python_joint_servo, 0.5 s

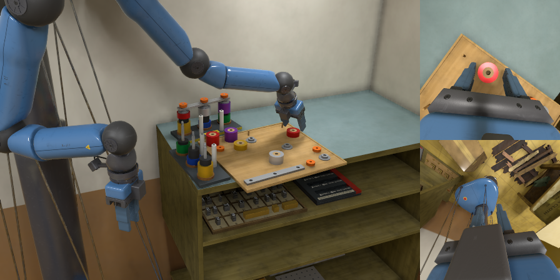R joints 9 -31 135 0 -104 0, 239 -239 124, 0 0 -100, -15 -99 0, 30. L joints 25 31 49 -20 -58 -134, 601 532 53, 22 43 -88, 89 -45 0, 61. Torso joints 834. Base. Camera 623 -1094 808, -19 87 -46, 98 20 -1
right.servo_j([0.149, -0.546, 2.354, 0.002, -1.808, 0.002])
right.gripper.move(0.030)
left.servo_j([0.437, 0.537, 0.847, -0.355, -1.010, -2.342])
left.gripper.move(0.061)
torso.move(0.834)
base.move(0.000, 0.000, 0.000)

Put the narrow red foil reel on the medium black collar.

right.servo_j([0.151, -0.546, 2.355, 0.002, -1.808, 0.001])
left.servo_j([0.439, 0.567, 0.722, -0.382, -0.924, -2.292])
